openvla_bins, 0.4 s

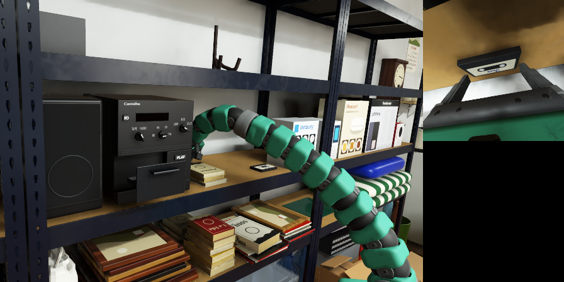R -132 75 1270, -47 63 62, -76 7 -65, 110. Camera 1350, 6 -98 -18

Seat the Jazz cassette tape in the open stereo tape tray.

127 128 128 128 129 128 209
